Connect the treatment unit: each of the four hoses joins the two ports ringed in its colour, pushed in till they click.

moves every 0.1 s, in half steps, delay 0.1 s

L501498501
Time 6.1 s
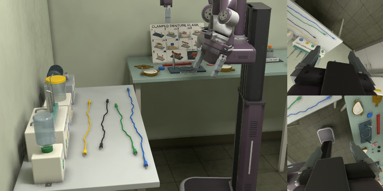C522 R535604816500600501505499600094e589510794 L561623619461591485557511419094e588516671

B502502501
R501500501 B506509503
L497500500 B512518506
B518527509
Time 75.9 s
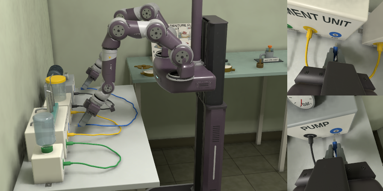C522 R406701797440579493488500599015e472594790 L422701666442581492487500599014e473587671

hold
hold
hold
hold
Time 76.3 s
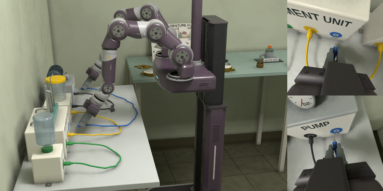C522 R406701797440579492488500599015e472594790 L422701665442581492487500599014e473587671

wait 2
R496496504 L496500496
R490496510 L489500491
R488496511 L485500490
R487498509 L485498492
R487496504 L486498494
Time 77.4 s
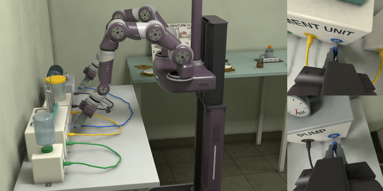C522 R401701799440579493488500599015e469595791 L416702663442581492487500599014e472589669

R490498498 L490498498
R493496498 L496498498
hold
hold
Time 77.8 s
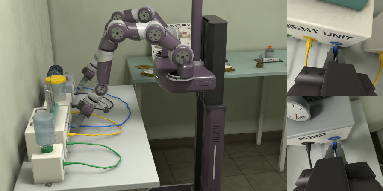C522 R399701799440580493488500599015e468595791 L415702663442581492487500599014e471589669

R489496497500500503500 L487498498500500503500
R480496496500500506500 L478496496
R472494496500498508500 L472494496500500506500
R472492496500498508500 L472492496500502508500
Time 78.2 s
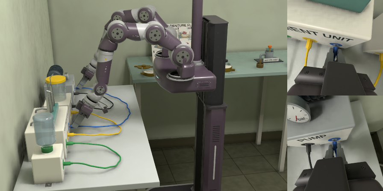C522 R397701799439579493488500599015e467597791 L413702663442581492487500599014e471590669

R468490497 L466492496
R465490497 L463492496500500508500
R463490496500500508500 L466494496500500508500
R463492496 L465492497500500511500
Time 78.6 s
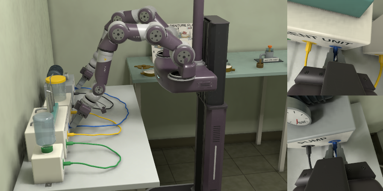C522 R396700799439579493488500599015e466597791 L412701662441581493487500599014e470591669

L463494496
R463492496 L462494497
R463490496498498510500 L461492496
R461488496 L461490496
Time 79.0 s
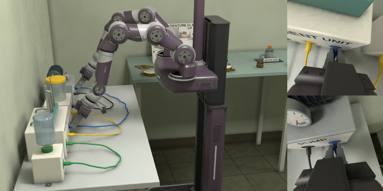C522 R396700799439579493488500599015e465598791 L412701662441580492487500599014e470591669

L459490497
R461490496 L458492496
hold
hold
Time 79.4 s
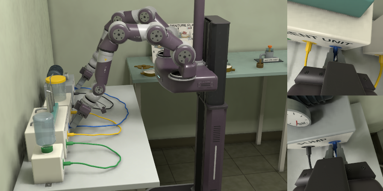C522 R396700799439579493488500599015e465598791 L412701662441581492487500599014e470591669

R476494495500498506500 L476494498500500506500
R492496497500500503500 L492498500500500503500
R503498497500500503500 L503500500501500501500
R509498498499500501500 L508500500
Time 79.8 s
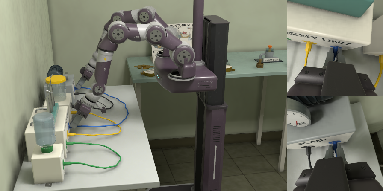C522 R396700799440579493488500599015e466596791 L412701662442581492487500599014e471590669

R509498498 L508500500500500500500
R509498498 L508500500
hold
hold
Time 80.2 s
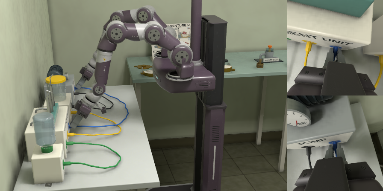C522 R396701799439579492488500599015e467596791 L412701662441580492487500599014e471590669

R504496499500500500500 L504496499500500500500 B500500500
hold
hold
hold
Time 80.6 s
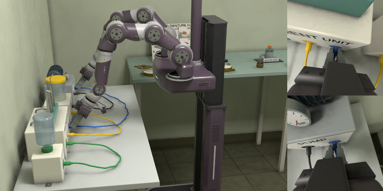C522 R396701799439579492488500599015e467596791 L412701662441580492487500599014e471590669

L503498500
hold
hold
hold
R503498497500500500516 L503498497500500500516
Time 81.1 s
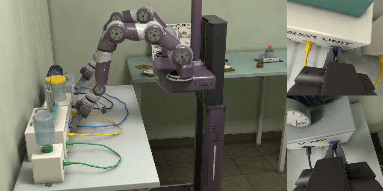C522 R396701799439579492488500599015e467596791 L412701662441580492487500599014e471590669

hold
hold
hold
R504496499 L503496500
R514486501501500499500 L513488502501502499500
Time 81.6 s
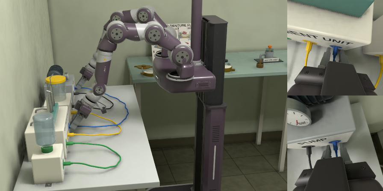C522 R396701799439579492488501599031e467596791 L412701662441580492487500599030e471590669

R525474501501500499505 L525476504501502499505
R537458501 L539460504
R548446505500500500513 L549448503500500500516
R563440507 L562440505
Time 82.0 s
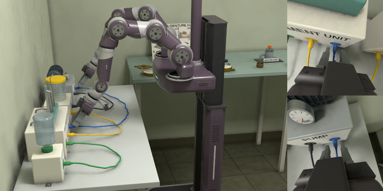C522 R402695799439579493488500599048e472588791 L417695663441581493487500599048e475581669

R572438507500498500508 L572438507500500500508
R572444507 L573446509
R564456504500500500504 L565458505501500499504
R547470503 L547472503
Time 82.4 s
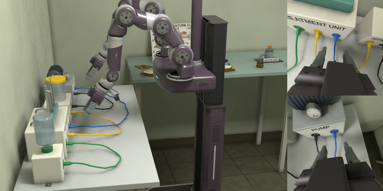C522 R416683801439579493488500599061e482575792 L431684665441580493488500599060e484569671

R531480501 L531482501
R515490502 L515492502
R506496500 L506496500
hold
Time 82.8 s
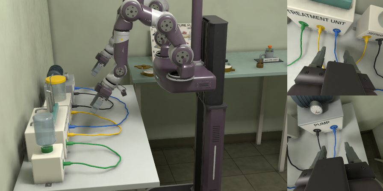C522 R421680802439579493488500599061e485573792 L437681666442581493488499599060e487566671

hold
hold
hold
hold
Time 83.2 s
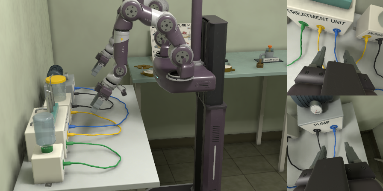C522 R421680802439579493488500599061e485572792 L437681666442581493488499599060e487566671

hold
hold
hold
hold
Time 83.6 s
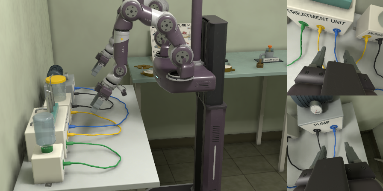C522 R421680802439579493488500599061e485572792 L437681666442581493488499599060e487566671

done
